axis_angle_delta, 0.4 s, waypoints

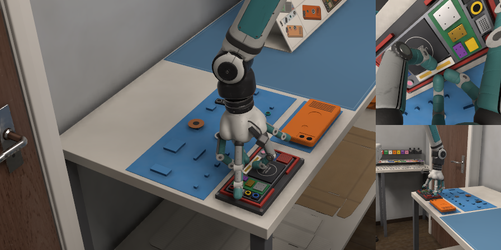R 477 241 20, -14 -3 -99, 97 18 -14, 17, tips 0 -16 133, 108 -35 133, 9 14 133, -9 13 133, -112 -36 130. Base. Camera -211 1068 874, 60 -57 -57, -72 -69 -6

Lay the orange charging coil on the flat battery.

position: -0.3 0.0 0.0; rotation: -0.46 -0.86 0.21 0.1; gripper: 1.7; thumb: 0.0 0.0 0.0; index: 0.4 -0.1 -0.4; middle: 0.0 0.0 0.0; ring: -0.1 0.1 0.0; little: -0.2 -0.1 -0.2
base: 0.0 0.0 0.0
